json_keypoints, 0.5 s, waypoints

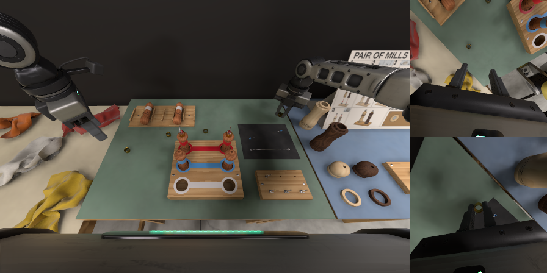R 548 -339 45, 0 0 -100, -57 -82 0, 19. L 340 290 197, 0 0 -100, -77 -64 0, 50. Base. Head 0 55. Camera 112 0 487, 57 0 -82, 0 -100 0
{"right": {"points": [548.4, -338.3, 164.8, 559.5, -322.7, 44.8, 537.4, -354.5, 44.8]}, "left": {"points": [339.6, 290.1, 316.7, 313.2, 267.6, 196.6, 366.6, 312.4, 196.7]}, "base": [0.0, 0.0, 0.000], "head": [0.000, 0.959]}

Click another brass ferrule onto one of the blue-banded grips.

{"right": {"points": [468.2, -258.2, 204.8, 467.2, -248.7, 84.8, 469.6, -268.6, 84.8]}, "left": {"points": [339.2, 290.0, 316.7, 312.8, 267.5, 196.6, 366.2, 312.4, 196.7]}, "base": [-0.4, 0.0, 0.000]}
